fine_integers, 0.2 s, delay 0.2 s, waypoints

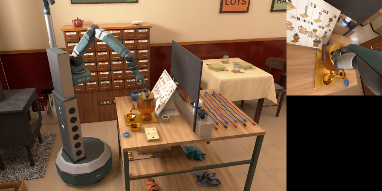R 303 -530 265, -11 26 -96, 38 -88 -28, 0, tips 32 78 95, 28 110 122, 5 40 64. Base. Camera -712 -1845 974, 57 70 -43, 77 -64 -1
30342,-53000,26506,-28014,-5781,839,0,3243,7813,9461,2766,10952,12158,550,4022,6379,0,0,0

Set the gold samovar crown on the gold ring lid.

30321,-52980,28628,-27824,-5780,881,0,3233,7807,9459,2934,10965,12096,566,3979,6354,20,0,-8
